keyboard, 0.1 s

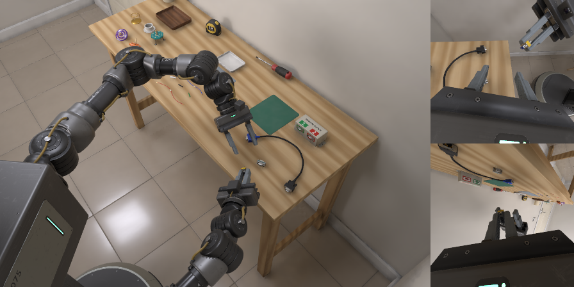R 34 916 578, 24 27 93, -91 39 13, 12. L 41 913 681, 36 69 -63, -91 11 -40, 58. Camera 1049, -5 79 61, 100 6 0

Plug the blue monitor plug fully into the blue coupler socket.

R> i3 e3 j11 x12 L> f4 w6 q4 j1
